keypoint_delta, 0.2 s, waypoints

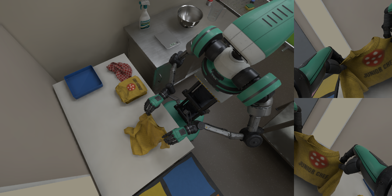R 56 899 320, -49 71 -50, -57 -70 -44, 0, tips 15 36 124, 21 50 126, 8 50 127, -13 47 122, -28 49 110. L 155 903 165, -67 71 -22, 63 70 35, 0, tips 14 -41 125, 21 -52 126, 2 -47 125, -13 -47 122, -28 -49 110. Base. Camera 1916, 5 90 43, 100 -5 0

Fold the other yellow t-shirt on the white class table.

R517521511502501501497494497t504533485i498479490m497489493r500500500l500500500 L517519510501503502495496499t505467483i498522490m503510495l500500500 B500500500
